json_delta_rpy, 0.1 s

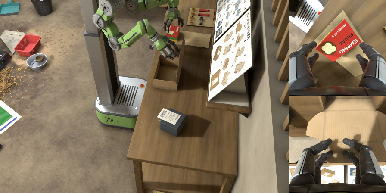R 471 -301 1057, 71 0 -71, 0 100 0, 26, tips 18 -21 147, 18 21 147, -18 21 147, -18 -21 147. L 402 179 890, 4 -2 -100, 72 69 2, 110, tips 19 64 147, 18 -62 147, -18 -62 147, -18 62 147. Base. Camera 625 -1677 2286, -16 63 -76, 98 21 -4

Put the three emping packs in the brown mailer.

{"left": {"position": {"x": 0.0, "y": 0.6, "z": -0.6}, "rotation": {"roll": 0.6, "pitch": 0.3, "yaw": -7.1}, "grip": 0.81, "thumb": {"thumb_x": 0.0, "thumb_y": 5.3, "thumb_z": -1.8}, "index": {"index_x": 0.0, "index_y": -11.3, "index_z": -1.9}, "middle": {"middle_x": 0.0, "middle_y": -11.3, "middle_z": -1.9}, "ring": {"ring_x": 0.0, "ring_y": 11.2, "ring_z": -1.8}}}
